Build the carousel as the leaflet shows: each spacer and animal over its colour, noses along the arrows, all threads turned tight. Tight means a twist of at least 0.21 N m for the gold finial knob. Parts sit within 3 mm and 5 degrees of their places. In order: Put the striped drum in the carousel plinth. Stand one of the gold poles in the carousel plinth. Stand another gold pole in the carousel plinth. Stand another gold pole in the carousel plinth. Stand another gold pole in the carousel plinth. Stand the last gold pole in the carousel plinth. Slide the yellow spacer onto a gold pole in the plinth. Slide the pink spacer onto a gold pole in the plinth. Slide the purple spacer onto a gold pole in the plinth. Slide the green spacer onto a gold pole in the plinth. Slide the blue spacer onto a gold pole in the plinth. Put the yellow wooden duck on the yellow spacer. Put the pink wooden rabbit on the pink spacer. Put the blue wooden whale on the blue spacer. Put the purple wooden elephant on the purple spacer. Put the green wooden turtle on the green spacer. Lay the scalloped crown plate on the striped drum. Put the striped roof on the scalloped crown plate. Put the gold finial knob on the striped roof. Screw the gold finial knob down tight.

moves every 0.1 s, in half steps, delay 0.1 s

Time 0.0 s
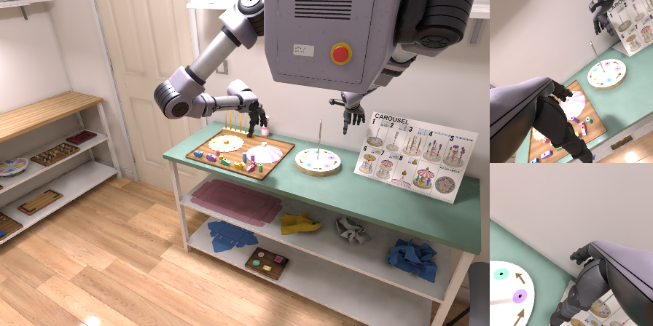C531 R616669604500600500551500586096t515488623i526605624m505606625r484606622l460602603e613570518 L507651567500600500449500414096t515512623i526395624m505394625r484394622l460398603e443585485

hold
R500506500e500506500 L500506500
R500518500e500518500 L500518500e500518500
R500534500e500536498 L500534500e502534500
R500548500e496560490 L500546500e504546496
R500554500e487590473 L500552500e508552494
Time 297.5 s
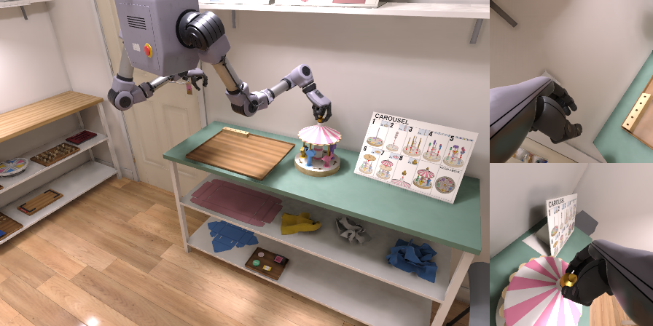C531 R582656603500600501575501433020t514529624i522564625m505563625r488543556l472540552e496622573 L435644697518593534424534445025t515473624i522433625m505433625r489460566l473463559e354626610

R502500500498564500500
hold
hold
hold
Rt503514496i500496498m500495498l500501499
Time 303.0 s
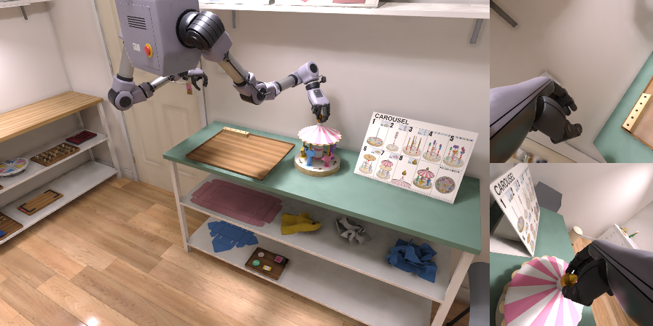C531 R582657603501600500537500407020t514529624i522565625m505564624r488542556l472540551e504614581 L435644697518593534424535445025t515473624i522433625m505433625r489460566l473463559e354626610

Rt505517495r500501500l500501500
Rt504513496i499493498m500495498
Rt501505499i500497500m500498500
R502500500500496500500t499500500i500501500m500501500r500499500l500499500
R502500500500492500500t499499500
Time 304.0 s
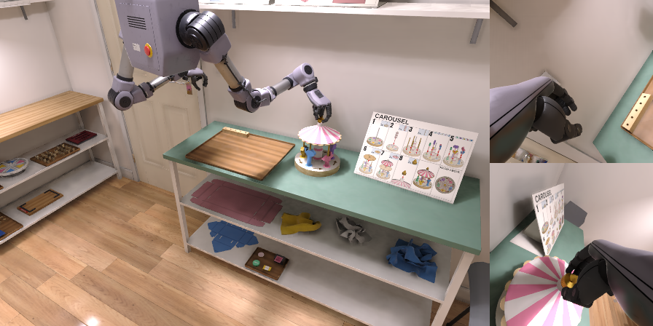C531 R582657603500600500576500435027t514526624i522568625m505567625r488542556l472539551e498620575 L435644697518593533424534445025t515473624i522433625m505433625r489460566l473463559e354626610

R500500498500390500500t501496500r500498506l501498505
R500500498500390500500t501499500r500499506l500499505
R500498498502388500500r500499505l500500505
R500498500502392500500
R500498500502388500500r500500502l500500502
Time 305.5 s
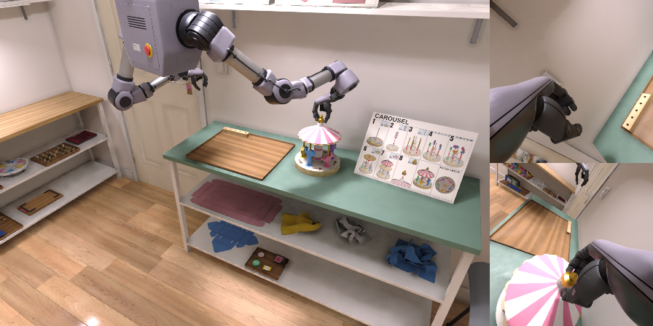C531 R583657602501600500428501569028t515526624i522568626m505567625r489540566l473538559e527606555 L435644697518593534424535445025t515473624i522433625m505433625r489460566l473463559e354626610

R498494500500472502500t501512497i499493498m500495498r500500497l500500497
Rt501514496i499491498m500493498
R498500500t501512497r500500497
Rt502512497i499491498r500500497l500500498
R500500500498502500500t502513497i499491498m500495499l500500498
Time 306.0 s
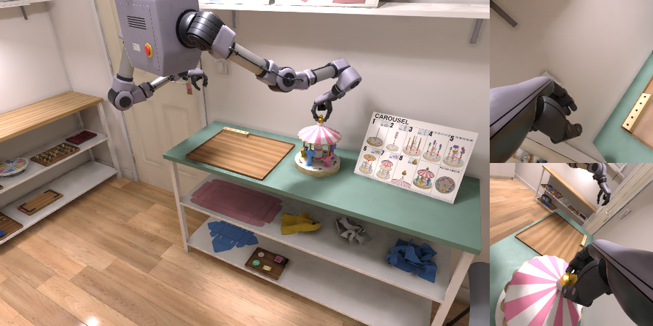C531 R582657603500600500414500552021t515530623i522566625m505564624r489540562l473538556e531598566 L435644697518593533424534445025t515473624i522433625m505433625r489460566l473463559e354626610

R500500500498534500500t502514496i499490497m500494498r500500497l500500498
R500500500500574500500r500501497l500501498
R498500498500596500500
R498500498502602500500t503515496i499490498m500495499r500501498l500501498
R498500500502602500500
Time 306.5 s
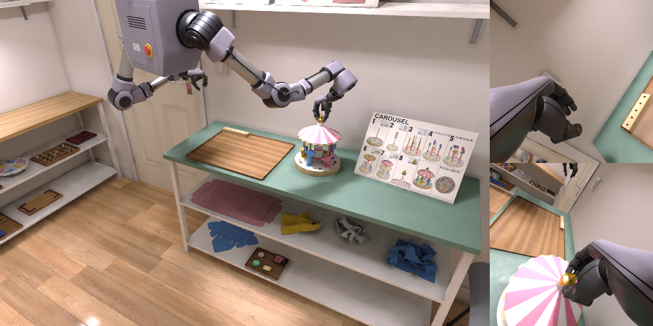C531 R582657603500600498454502589019t514530623i522566625m505563624r488541558l473538553e526608551 L435644697518593533424534445025t515473624i522433625m505433625r489460566l473463559e354626611

R498500500502602500500
R498502500502602498500r500501499l500501499
R498502500502602498500
R498502502500600498500
R500502502500602498500
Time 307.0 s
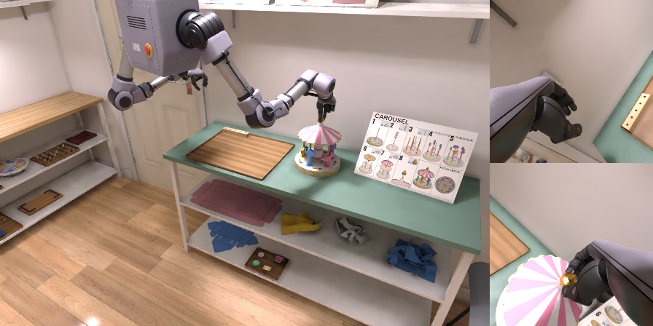C531 R582657602500600499545501589019t514530624i522565626m505562624r488542556l472540552e509621535 L435644696518593533424534445025t515473624i522433625m505433625r489460566l473463559e354626610

R500502502500604498500
R500502502500604498500
R500502502498602498500
R500502502498600500500t504515496m500497499r500501499l500501499
R500502502498602500500
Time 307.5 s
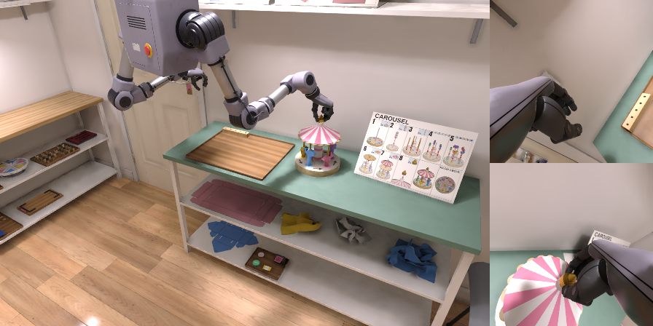C531 R582657602500600500599500515019t514530624i522565626m505562624r488542556l472540552e493629551 L435645696518593534424534445025t515473624i522433625m505433625r489460566l473463559e354626610

R500502504498602500500
R500502504498600500500t503514496i499492498
R502502502498602500500
R502502502496602500500
R502500502496600500500t504514496
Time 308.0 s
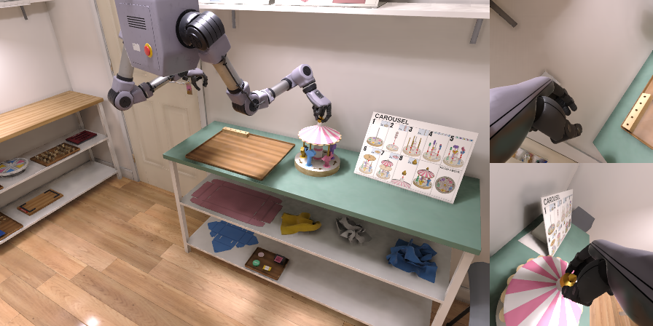C531 R582657603500600501570501429019t514529624i522564626m505562624r488543555l472541551e496622572 L435644697518593534424534445025t515473624i522433625m505433625r489460566l473463559e354626610

R500500502498568500500
R502500500498528500500
R502500500
hold
Rt504512497i499493498m500497499
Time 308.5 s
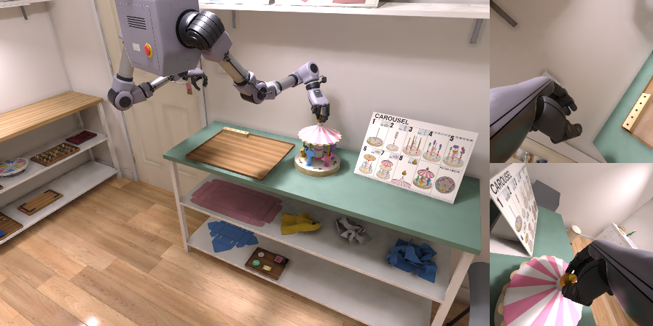C531 R582657603500600499536499407019t514529624i522565626m505562625r488543555l472541551e505614581 L435644697518593533424534445025t515473624i522433625m505433625r489460566l473463559e354626610

R502500500500498500500t502505499i500497499m500499499
R502500500500496500500t500499500i500501500m500501500
R502500500500492500500
R500500500500486500500i500501500m500501500
R500502500500454500500t500500499i500501500m500501500
R502502500500416502500t500498500i500502500m500503500
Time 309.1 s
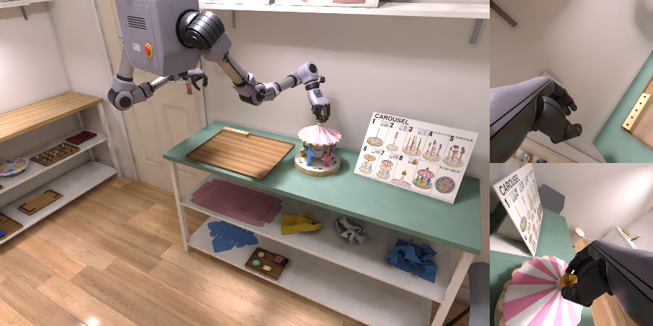C531 R582657603500600500545500411023t514527624i522567626m505564625r488543555l472541551e503615580 L435644697518593533424534445025t515473624i522433625m505433625r489460566l473463559e354626610

R500502500500394502500t500494500i501506500m500507500r500499502l500499502
R500500500500390500500t501493500m500508500r500498506l501498505
R500500498502390500500t501495500m500505500r500497507l501497505
R500500498502392500500t501499500r500498507l500498506
R500498498502388500500i500500499r500499505
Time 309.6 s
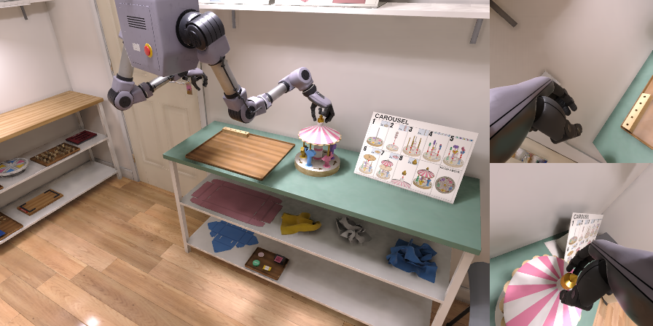C531 R582657603499600499599501488037t515521624i523573626m505572625r489540562l473538555e492627563 L435644697518593533424534445025t515473624i522433625m505433625r489460566l473463559e354626611

R500498500502388500500m500500501l500500503
R502500500502390500500
R502500500502388502500r500500501l500500501
R500498500502390502500
R502498500502392502500
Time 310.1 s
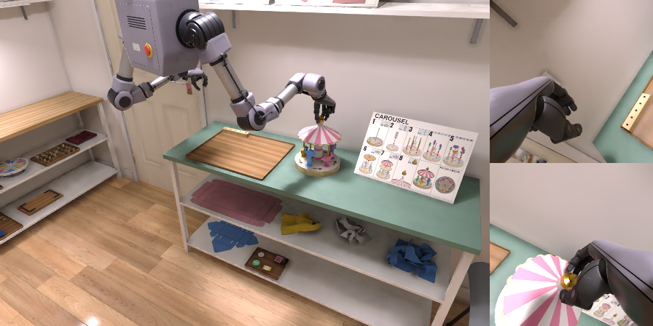C531 R582657603501600498560501580036t515521624i523572625m505572626r489540566l473537559e501626540 L435644696518593533424534445025t515473624i522433625m505433625r489460566l473463559e354626611

R502498498502390504500
R502498498502392504500m500498499
R502498500502390504500t500504500i500497500m500495499
R502498500502388504500m500495500
R502496502500392504500t500504500i500497500
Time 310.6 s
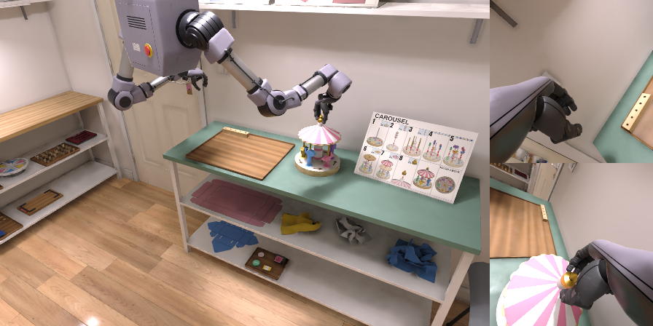C531 R582657602501600499463501593032t515523624i523571625m505569625r489540566l473537559e521613543 L435644696518593534424535445025t515473624i522433625m505433625r489460566l473463559e354626610

R500498502498394502500t500503500i500497500
R496496502498426502500t500501500i500500501
R496494500498466504500t500505499i500498500m500496499r500500499l500500499
Rt501512497i500495499m500493498r500500497l500500497
Rt500498501i500499500m500499500r500500499l500500499
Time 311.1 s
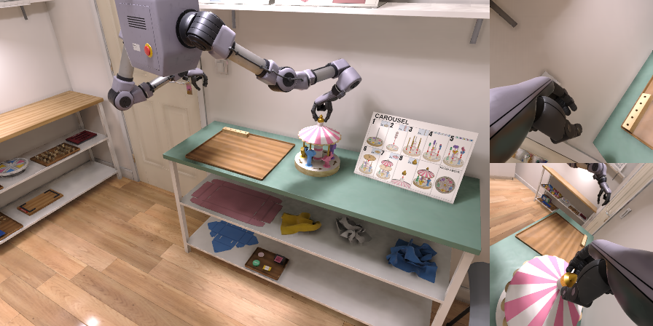C531 R582657602500600500414500551024t515528624i522568625m505566625r489540566l473537559e531598566 L435644697518593533424534445025t515473624i522433625m505433625r489460566l473463559e354626610

Rt500496501r500500501l500500501
Rt500502500i500499500m500498499
Rt501511497i500495499m500494498r500501498l500501499
Rt501517495i499492498m500492497r500500497l500500497
Rr500500497
R500500500500502500500t501515496i499492498m500492497r500500497l500500498
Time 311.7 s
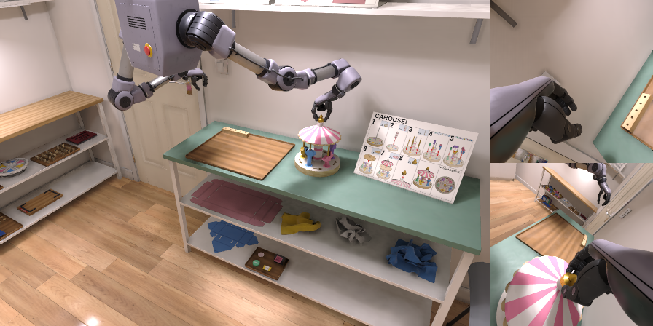C531 R582657603500600499414500551021t515530624i522566625m505564625r489540563l473538557e532597566 L435644697518593533424534445025t515473624i522433625m505433625r489460566l473463559e354626610

R500500500500530498500l500500498
R500500500500570498500m500492497r500500497l500500498
R500500498502594500500t502514496r500501497l500500498
R500500500502602500500
R500500500502602500500r500501497l500501498
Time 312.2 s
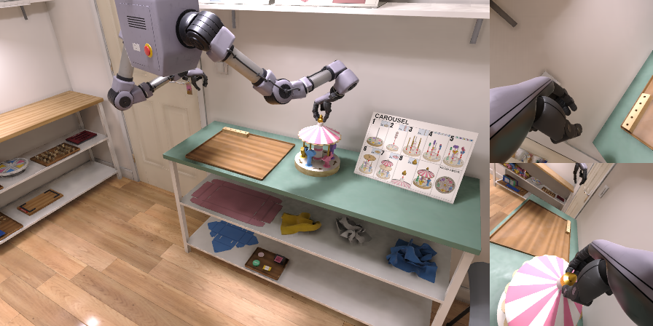C531 R582657602500600499444501583020t515530624i522565625m505563625r489540559l473538554e526608552 L435644697518593533424534445025t515473624i522433625m505433625r489460566l473463559e354626611

R498500500502602500500
R498500502502602498500
R500502502502600498500r500501499l500501499
R500502502502602498500
R500500502500600498500
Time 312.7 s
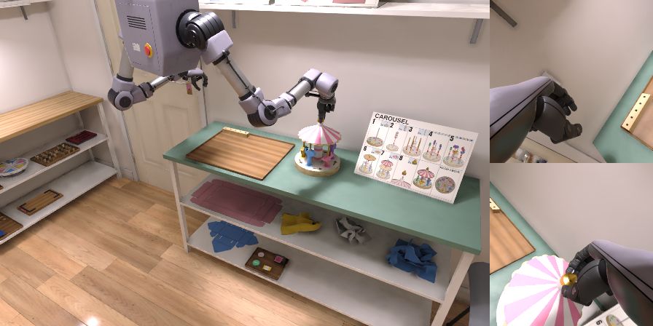C531 R582657602499600499536501593019t515530624i522565625m505563625r488542556l473539552e509621535 L435645696518593533424534445025t515473624i522433625m505433625r489460566l473463559e354626610

R500500502498602498500
R500500502498600498500
R500500502498602498500
R502502502498602498500
R502502502498602498500
